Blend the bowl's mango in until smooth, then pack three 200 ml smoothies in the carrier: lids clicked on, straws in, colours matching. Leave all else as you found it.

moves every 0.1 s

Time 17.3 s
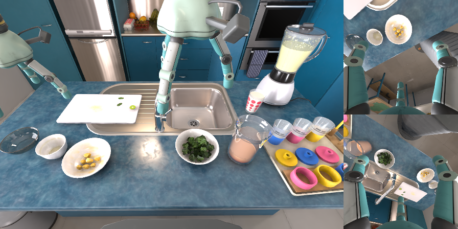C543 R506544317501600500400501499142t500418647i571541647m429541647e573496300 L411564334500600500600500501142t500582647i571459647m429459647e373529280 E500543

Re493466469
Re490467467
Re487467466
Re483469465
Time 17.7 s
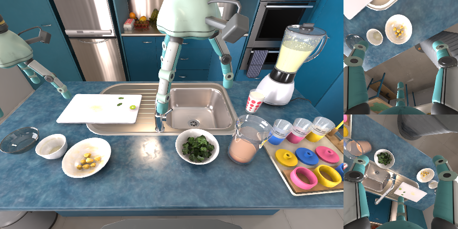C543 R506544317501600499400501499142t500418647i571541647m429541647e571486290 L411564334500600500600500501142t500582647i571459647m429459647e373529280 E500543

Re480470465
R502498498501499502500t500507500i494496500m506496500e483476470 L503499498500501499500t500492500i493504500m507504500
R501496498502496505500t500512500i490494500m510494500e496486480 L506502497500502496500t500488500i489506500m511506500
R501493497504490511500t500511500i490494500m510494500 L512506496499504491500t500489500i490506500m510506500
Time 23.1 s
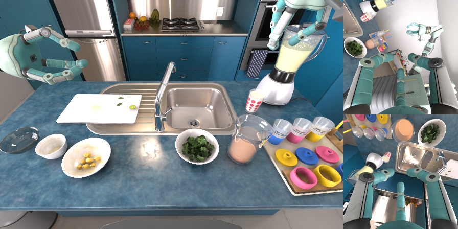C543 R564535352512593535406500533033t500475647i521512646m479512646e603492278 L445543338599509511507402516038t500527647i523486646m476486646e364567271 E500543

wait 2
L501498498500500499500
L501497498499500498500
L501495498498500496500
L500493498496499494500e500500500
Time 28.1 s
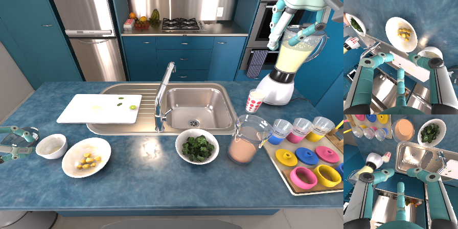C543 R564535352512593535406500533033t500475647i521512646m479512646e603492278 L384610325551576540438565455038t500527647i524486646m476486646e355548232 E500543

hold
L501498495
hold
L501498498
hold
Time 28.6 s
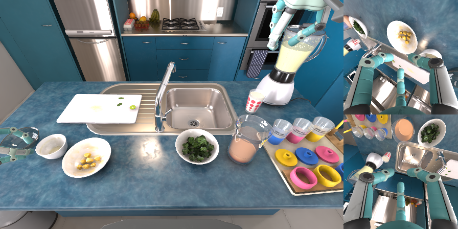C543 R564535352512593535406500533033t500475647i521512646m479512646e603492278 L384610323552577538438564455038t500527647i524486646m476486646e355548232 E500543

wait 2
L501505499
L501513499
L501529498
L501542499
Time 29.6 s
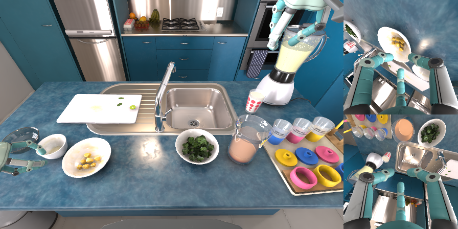C543 R564535352512593535406500533033t500475647i521512646m479512646e603492278 L386629325552576538438564455038t500527647i524486646m476486646e355557237 E500543

L518543511
L515531508
L509517505501499501500
hold
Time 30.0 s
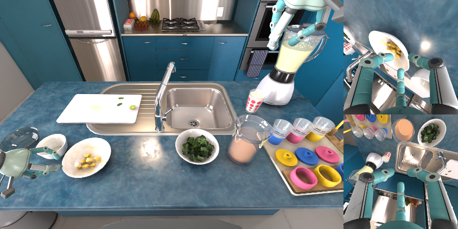C543 R564535352512593535406500533033t500475647i521512646m479512646e603492278 L391641328552577538438564455038t500527647i524486646m476486646e356565241 E500543

hold
hold
hold
hold
hold
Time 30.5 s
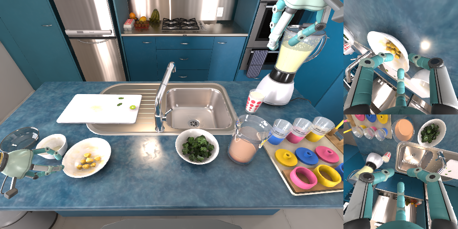C543 R564535352512593535406500533033t500475647i521512646m479512646e603492278 L391642328552577538438564455038t500527647i524486646m476486646e356566242 E500543

hold
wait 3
L502501500
L503504501
L507511503
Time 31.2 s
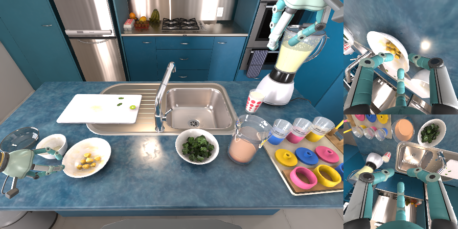C543 R564535352512593535406500533033t500475647i521512646m479512646e603492278 L391643329552577538438564455038t500527647i524486646m476486646e356566242 E500543

L509517505
L511521506499500500500
L511522506e505518513
L509519505
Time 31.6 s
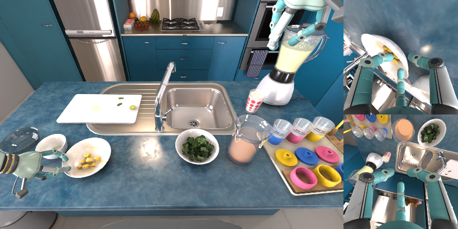C543 R564535352512593535406500533033t500475647i521512646m479512646e603492278 L394649331552577538438564454038t500527647i524486646m476486646e357571245 E500543

L507515503
L505509501
L503506500
hold
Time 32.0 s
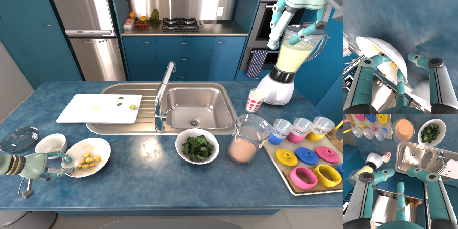C543 R564535352512593535406500533033t500475647i521512646m479512646e603492278 L395652331552577538438564454038t500527647i524486646m476486646e358574247 E500543

hold
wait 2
Lt500496500i497502500m503502500
Lt500495500i496502500m504502500
Lt500495500i496502500m504502500
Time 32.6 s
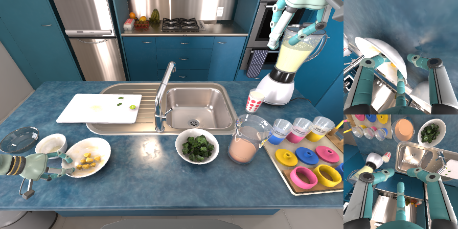C543 R564535352512593535406500533033t500475647i521512646m479512646e603492278 L395653331552577538438564454036t500525647i522487646m477487646e358574247 E500543

Lt500495500i496502500m504502500
Lt500495500i496503500m504502500
Lt500495500i496503500m504502500
Lt500495500i496503500m504503500
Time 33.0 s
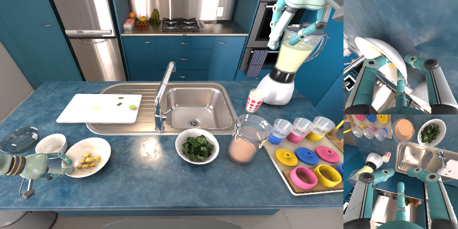C543 R564535352512593535406500533033t500475647i521512646m479512646e603492278 L395653331552577538438564454023t500518647i517490647m482490647e358574247 E500543

Lt500495500i496503500m504503500
Lt500495500i496503500m504503500
Lt500495500i495503500m505503500
Lt500495500i495503500m505503500
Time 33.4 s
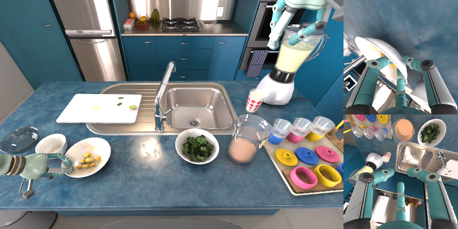C543 R564535352512593535406500533033t500475647i521512646m479512646e603492278 L395653332552577538438564454014t500513647i514492647m486492647e358574247 E500543

Lt500495500i495503500m505503500
Lt500495500m506504499
Lt500500499i499501499m506505499
Lm507505498
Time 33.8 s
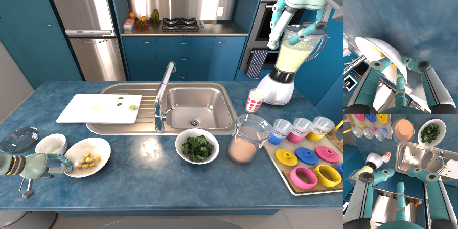C543 R564535352512593535406500533033t500475647i521512646m479512646e603492278 L395653332552577538438564454008t500509648i511493648m490492648e358574247 E500543

Lt500498499i497503498m505505498
Lt500482491i479513486m519513486
Lt500468479i464522468m533521467
Lt500460467i459526452m540526450
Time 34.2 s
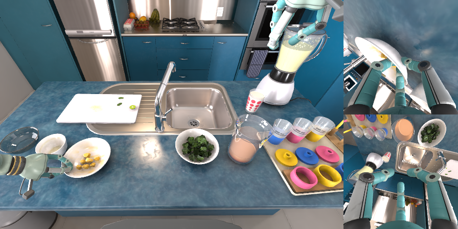C543 R564535352512593535406500533033t500475647i521512646m479512646e603492278 L395653331552577538438564454000t500508647i506494645m495494646e358574247 E500543

Lt500462467i462526455
Lm538526452
Lt500463469
Lt500464469
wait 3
L501494499501500499500i464527456m537527453
L501488499502500498500
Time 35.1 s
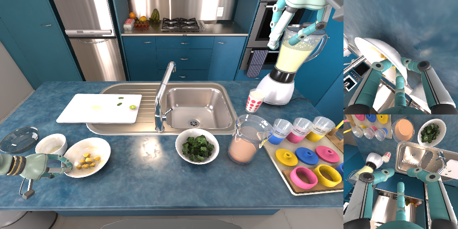C543 R564535352512593535406500533033t500475647i521512646m479512646e603492278 L395653331552577538438564454000t500507646i505494645m495494646e358574247 E500543

L502478499503500496500
L502469500504500495500
L504458500505500494500
L506449501505500494500i462525453m539526451
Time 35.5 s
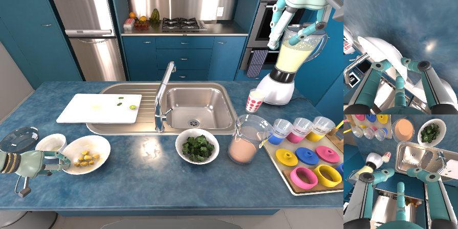C543 R564535352512593535406500533033t500475647i521512646m479512646e603492278 L396646332554574540441567456000t500507646i505494645m495494646e357571245 E500543

L508438501504500495500
L511430502503500496500
L513424503
L515421503
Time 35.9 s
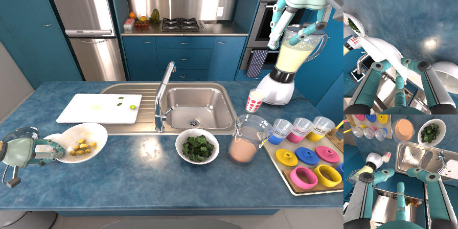C543 R564535352512593535406500533033t500475647i521512646m479512646e603492278 L398627333557570542443571458000t500506646i505493645m495493646e355562241 E500543

L515419503
L516418503
L518419502501498499500
L522420502501496499500
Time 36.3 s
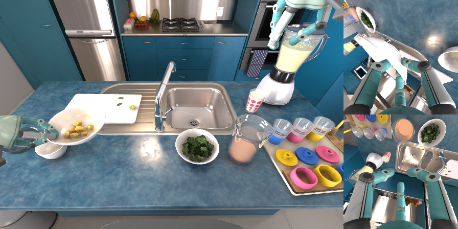C543 R564535352512593535406500533033t500475647i521512646m479512646e603492278 L403603334557570542443571458000t500506646i505493645m495493646e355557240 E500543

L527422500501492499500
L533424500501488499500
L537425499501485499500e502502523
L539426499501483498500e505503533
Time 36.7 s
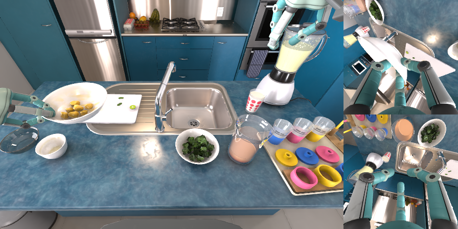C543 R564535352512593535406500533033t500475647i521512646m479512646e603492278 L411580335552571548447571453000t500506646i505493645m495493646e355557243 E500543

L539428499501482498500e508501543
L537433499501483498500
L530445499501485499500
L522458498501489499500
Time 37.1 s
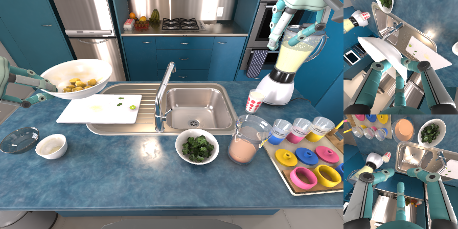C543 R564535352512593535406500533033t500475647i521512646m479512646e603492278 L422561335544570556457571445000t500506646i505493645m495493646e358557256 E500543

L514474498
hold
L503493498
hold
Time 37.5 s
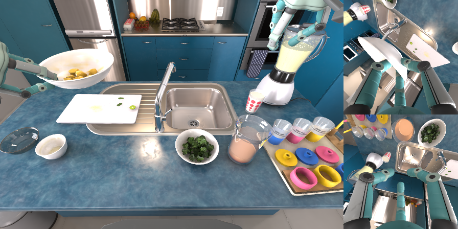C543 R564535352512593535406500533033t500475647i521512646m479512646e603492278 L425555335540570559460571442000t500506646i505493645m495493646e359555261 E500543

hold
hold
L502497499502500499500
B500498501
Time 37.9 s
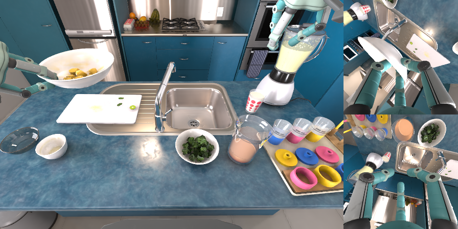C543 R564535352512593535406500533033t500475647i521512646m479512646e603492278 L425555335541570559460571442000t500506646i505493645m495493646e360555261 E500543

B499493502
B497488504
L504497497 B496483505
B495478506
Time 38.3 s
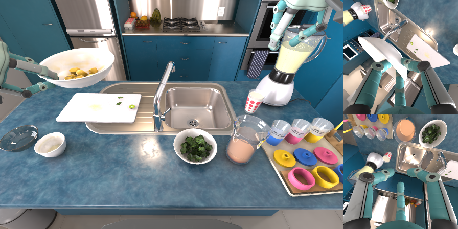C543 R565535352513593535406500533033t500475647i521512646m479512646e604492277 L426555335541569559461572443000t500506646i505493645m495493646e360555262 E500543

B495473508
B493468510
B493464511
B492459512
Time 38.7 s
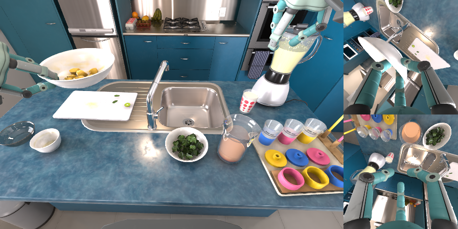C543 R565535352512593535406500533033t500475647i521512646m479512646e602492278 L425555335541569559460572443000t500506646i505493645m495493646e358555262 E500543

B491455513
B490451515
B489447516
B489443517
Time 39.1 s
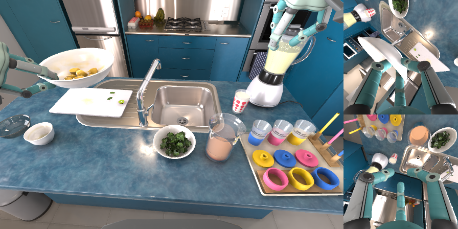C543 R565535352512593535406500533033t500475647i521512646m479512646e602492278 L425555335541569559460572443000t500506646i505493645m495493646e358555263 E500543

B488440518
B488437519
B487434520
B487431520
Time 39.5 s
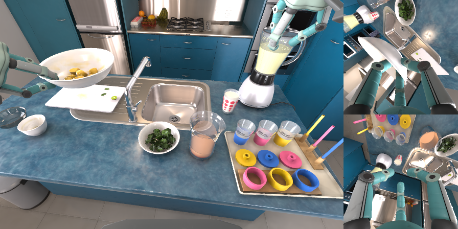C543 R564535352512593535406500533033t500475647i521512646m479512646e601492278 L425555335541569559460572443000t500506646i505493645m495493646e357555263 E500543

B486429521
B486427521
B485426522
B486424523
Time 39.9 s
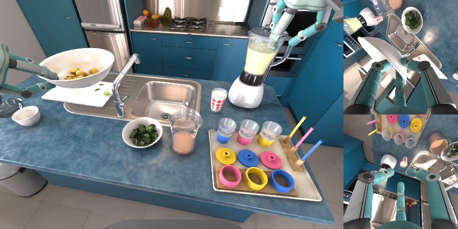C543 R564535352512593535406500533033t500475647i521512646m479512646e600492278 L425555335541570559460572443000t500506646i505493645m495493646e356555263 E500543

B485423523
B485422523
B485423523
B486423524
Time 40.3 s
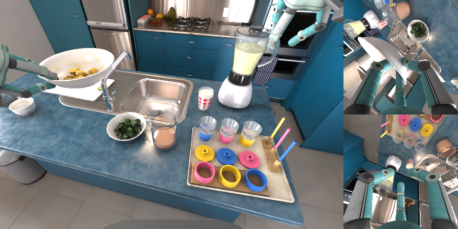C543 R564535352512593535406500533033t500475647i521512646m479512646e603492278 L425555335541569559460572443000t500506646i505493645m495493646e359555261 E500543

B485423523
B485423523
B486424523
B486426522
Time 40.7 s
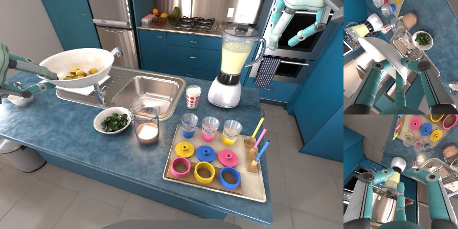C543 R564535352512593535406500533033t500475647i521512646m479512646e599492278 L425555335541569559460572443000t500506646i505493645m495493646e356555263 E500543

B486428521
B486430521
B487432521
B487435520
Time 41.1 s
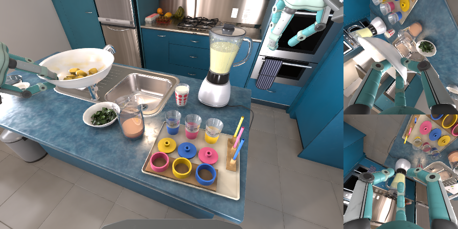C543 R564535352512593535406500533033t500475647i521512646m479512646e600492278 L425555335541570559460572443000t500506646i505493645m495493646e356555263 E500543

B488438518
B488441517
B489444517
B490448516
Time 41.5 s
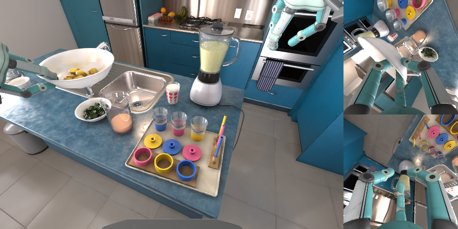C543 R564535352512593535406500533033t500475647i521512646m479512646e600492278 L425555335541570559460572443000t500506646i505493645m495493646e356555263 E500543

B491452515
B491457513
B492461512
B493465510
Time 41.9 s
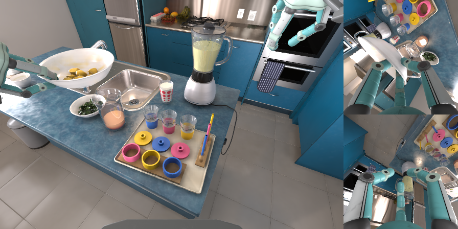C543 R564536352512593535406500533033t500475647i521512646m479512646e601492278 L425555335541570559460572443000t500506646i505493645m495493646e357555262 E500543

B494470509
B495475507
B496480506
B497485505
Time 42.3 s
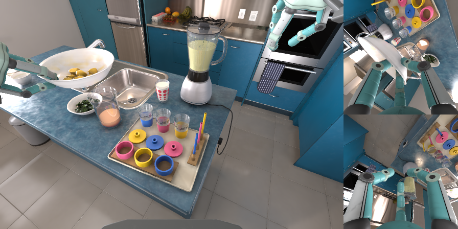C543 R564536352512593535406500533033t500475647i521512646m479512646e601492278 L425555335541570559460572443000t500506646i505493645m495493646e358555262 E500543

B498490503
B499495501
B500495503
B501490510
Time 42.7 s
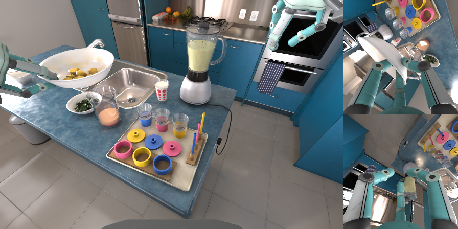C543 R564535352512593535406500533033t500475647i521512646m479512646e603492278 L425555335541570559460572443000t500506646i505493645m495493646e359555262 E500543

B502480519
B503470529
B505461537
B506453545
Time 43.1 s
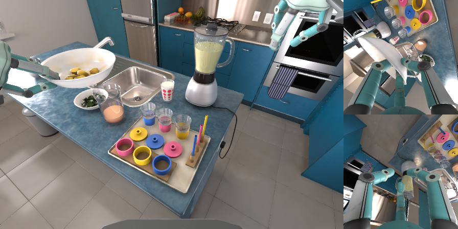C543 R566535352513593535406500533033t500475647i521512646m479512646e604493276 L426555335541569559460572443000t500506646i505493645m495493646e360555264 E500543

B507446551
B508440558
B510436562
B511433565
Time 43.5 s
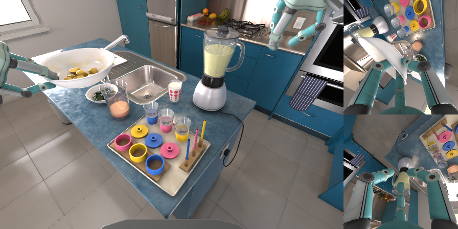C543 R564535352512593535406500533033t500475647i521512646m479512646e601493276 L425555336541569559460572443000t500506646i505493645m495493646e357555265 E500543

B511431567
B511430568
B511431567
B510433564
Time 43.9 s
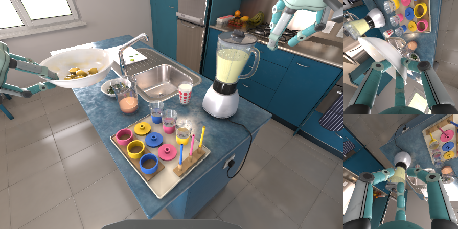C543 R564535352512593535406500533033t500475647i521512646m479512646e600492276 L425555336541570559460572443000t500506646i505493645m495493646e357555265 E500543

B509437560
B508443555
B507450549
B506457542
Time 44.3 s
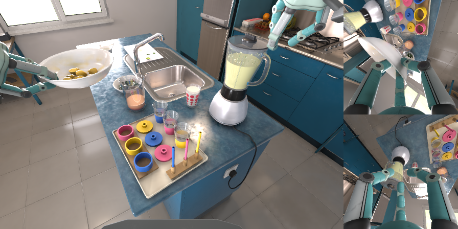C543 R564536352512593535406500533033t500475647i521512646m479512646e600492277 L425555335540570559460572443000t500506646i505493645m495493646e356555263 E500543

B505465533
B503474525
B502484515
B500493507
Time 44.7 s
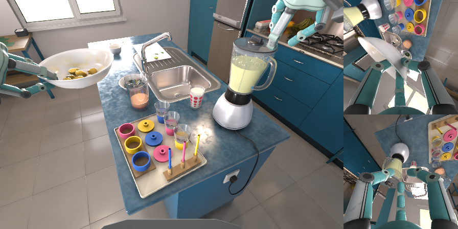C543 R564536352512593535406500533033t500475647i521512646m479512646e601492277 L424555335540570559460572443000t500506646i505493645m495493646e357555261 E500543

B500496502
B500493504
B500488507
B500482511
